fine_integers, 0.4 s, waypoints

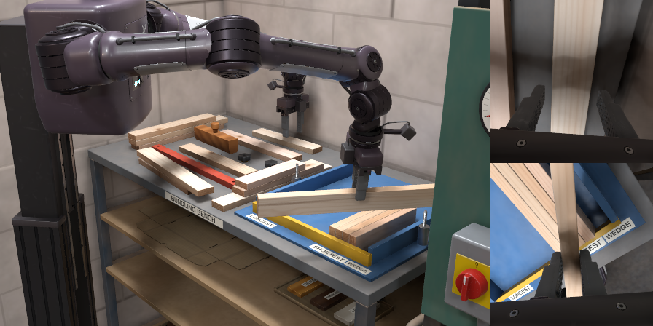R 614 -39 157, -4 17 -98, 24 -96 -17, 19. L 437 695 51, 0 0 -100, 64 77 0, 59. Base. Camera 529 -1267 685, -12 93 -36, 99 12 -1
61442,-3885,15685,-29450,-3608,330,1860,43653,69490,5063,10614,29518,21,5858,0,0,0

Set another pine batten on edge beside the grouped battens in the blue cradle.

61347,-3855,15773,-29449,-3608,345,1265,43441,69602,1629,10517,29524,-74,1858,2,-10,-1
